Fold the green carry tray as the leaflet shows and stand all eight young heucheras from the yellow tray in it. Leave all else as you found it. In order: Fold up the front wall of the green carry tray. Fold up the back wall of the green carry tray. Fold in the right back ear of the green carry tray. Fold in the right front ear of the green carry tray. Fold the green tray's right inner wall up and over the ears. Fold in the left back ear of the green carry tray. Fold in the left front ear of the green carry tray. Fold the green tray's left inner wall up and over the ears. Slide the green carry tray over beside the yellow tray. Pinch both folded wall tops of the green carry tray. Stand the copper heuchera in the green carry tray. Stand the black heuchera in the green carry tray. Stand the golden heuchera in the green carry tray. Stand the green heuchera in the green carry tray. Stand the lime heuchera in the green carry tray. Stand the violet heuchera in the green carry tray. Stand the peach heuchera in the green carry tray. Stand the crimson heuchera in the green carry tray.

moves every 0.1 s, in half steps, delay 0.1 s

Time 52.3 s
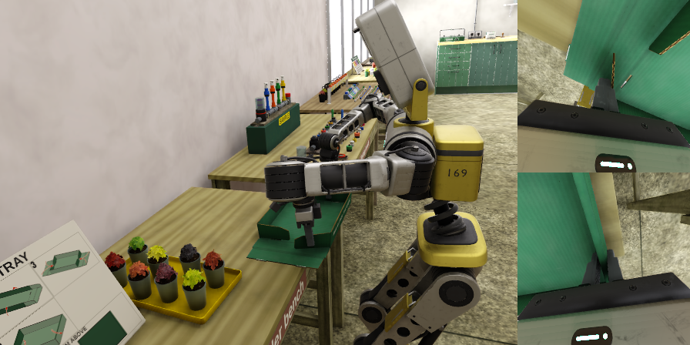C520 R558653598498600499541501591014e613578642 L528650513509600496516502599000e509571446

L535500590506500513500
L553502573504500507500
R505518503 L566504550503500503500
L560504531
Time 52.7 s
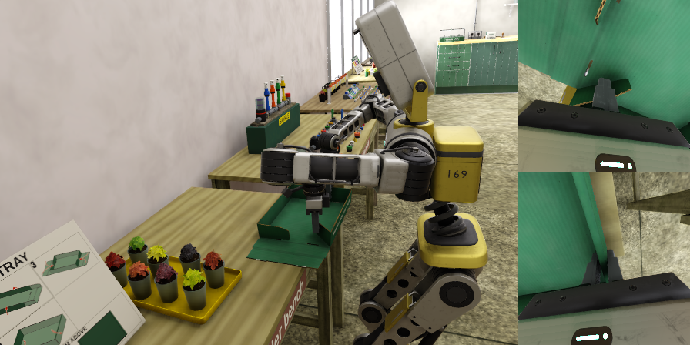C520 R558653598498600499541501591013e613579642 L537650530500600499516501599000e507571467

L546506516
L513502503501500498500
L469496494503504497500e496494470
L437494488505506496500e492490442
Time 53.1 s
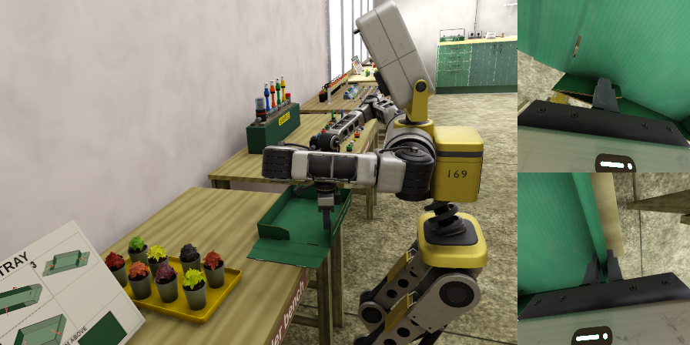C520 R558653598498600499541501591013e613579642 L543650533500600501517499599000e508572475

R505518503501502498490 L423492484507506496500
L425488469509508495500
R505518503503502495497 L438484449512510497500
R505518503 L452484432513510496540
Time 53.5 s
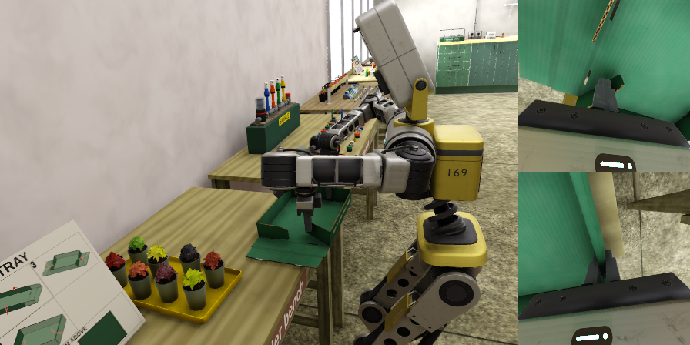C520 R558653598498600500541501591008e613578642 L528648527503600507522492597000e507571460

L462490423515510494540
R505518503499500498497 L475498418513510494540
R505518503499500498506 L489510414512510497515e548510389
L497516414512510497500
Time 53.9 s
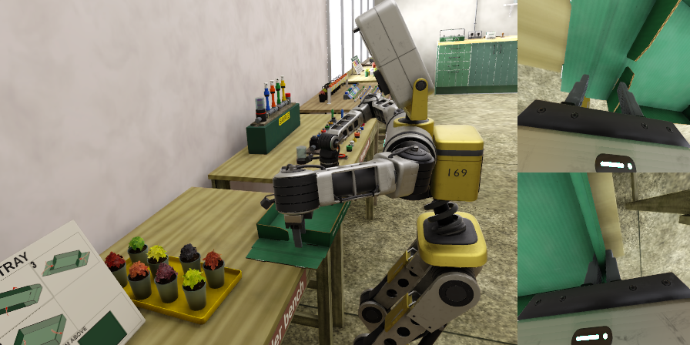C520 R558653598499600500541500591009e612578642 L521646509508598518529481594055e513573433

L497516414512508497500
L498518411510508497500
L498518411510510497500
L499516419510508497500
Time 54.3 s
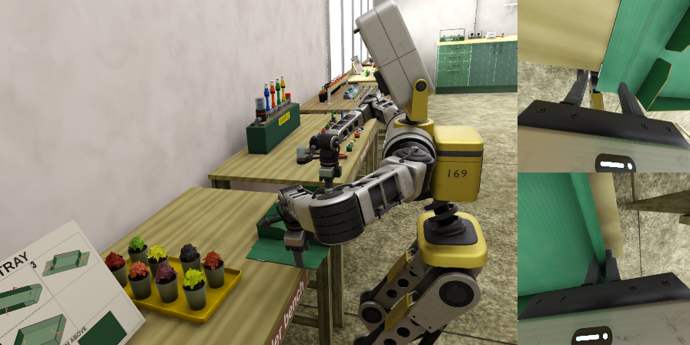C520 R558653598499600500541500591009e612578642 L521650490511596526535472589055e529577410

L498514432510506497500
L497510453506506498500
hold
L498502499
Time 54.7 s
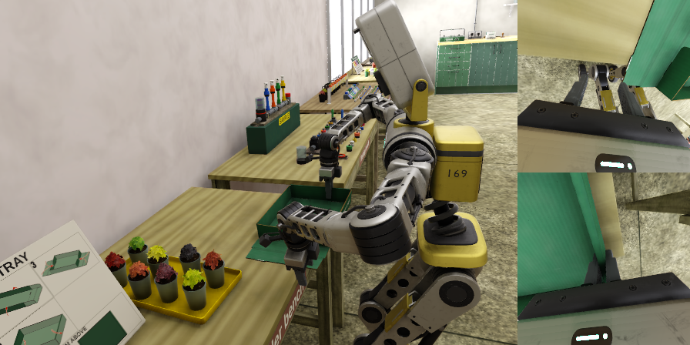C520 R558653598499600500541500591009e612578642 L520652477514594532539465585055e545580398

hold
hold
L500500500
L501504502
L503524510
